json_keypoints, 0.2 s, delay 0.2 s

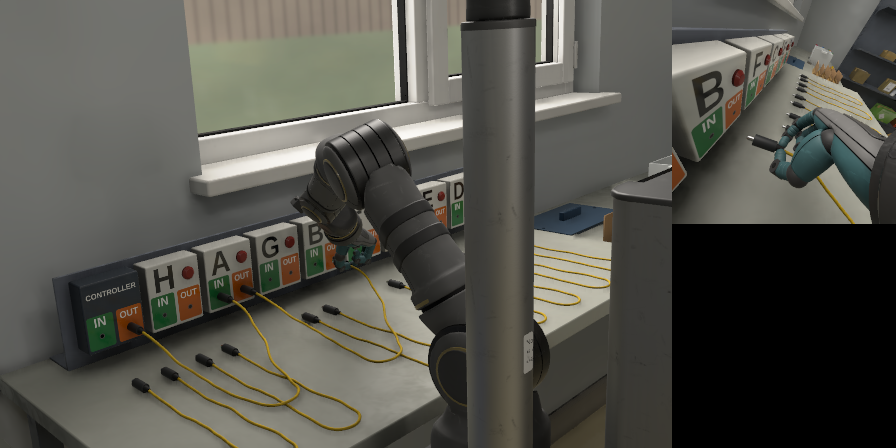R 555 -285 58, 42 -7 -91, -17 -99 0, 0, tips 14 30 90, 17 44 92, 5 37 56. Base. Camera -376 628 487, 70 -67 -25, -70 -71 -6
{"arm": {"points": [504.9, -276.3, 167.1, 556.7, -275.4, 58.4, 553.4, -295.1, 58.5], "thumb": [14.2, 29.8, 90.4], "index": [16.9, 44.2, 92.0], "middle": [5.3, 36.9, 55.5]}, "base": [0.0, 0.0, 0.000]}

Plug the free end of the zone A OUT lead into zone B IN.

{"arm": {"points": [536.5, -268.6, 153.9, 587.0, -265.2, 44.6, 584.1, -285.3, 44.5], "thumb": [15.6, 39.4, 85.8], "index": [17.6, 35.7, 86.4], "middle": [5.6, 37.4, 53.0]}, "base": [0.2, 0.0, 0.000]}
